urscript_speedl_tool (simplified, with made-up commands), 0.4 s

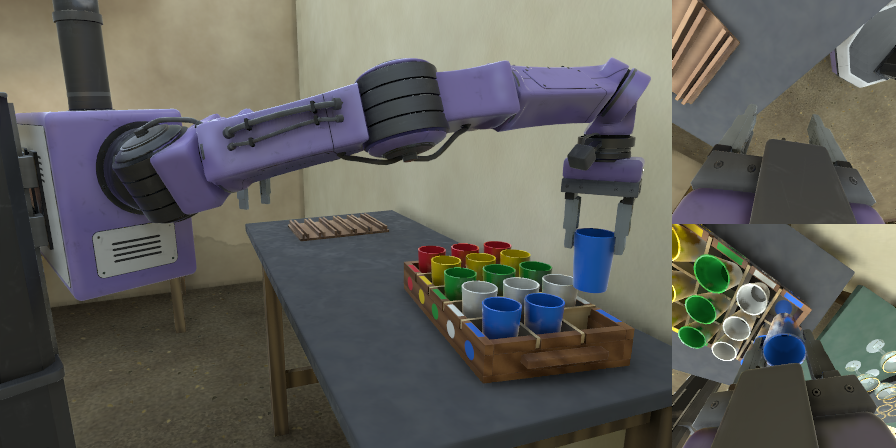R 373 202 670, 0 100 1, 82 0 -58, 53. L -234 255 1312, 0 100 0, -58 0 -82, 74. Base. Camera 384, -1 24 97, 100 3 0

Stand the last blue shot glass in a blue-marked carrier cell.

right: speedl(in_tool([-0.002, 0.000, 0.160, 0.00, 0.00, 0.00]), a=5)
right: rq_move(122)
left: speedl(in_tool([0.000, 0.000, 0.000, 0.00, 0.00, 0.00]), a=5)
left: rq_move(53)
set_base([0.000, 0.000, 0.000])
